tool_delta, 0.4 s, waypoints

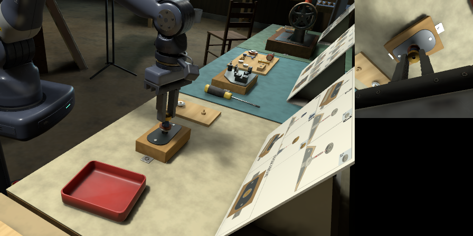R 5 334 615, 0 100 0, -68 0 -74, 24. Camera 424, 5 49 87, 100 -9 0

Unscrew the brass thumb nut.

R501500501500500506515
